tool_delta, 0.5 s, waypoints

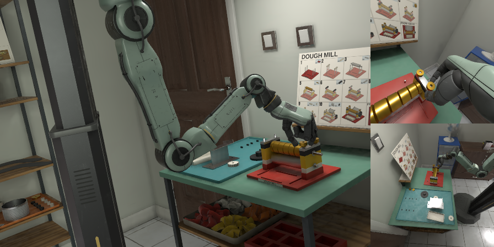R 341 390 1322, 12 97 22, 90 -1 -43, 17, tips 20 31 148, 20 81 150, 9 53 82, -14 50 73. Base. Camera 1300, -3 20 98, 99 16 0

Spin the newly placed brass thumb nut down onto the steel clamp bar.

R489483497501472497501t500499500i500500500m499501506r500498506 B500500500
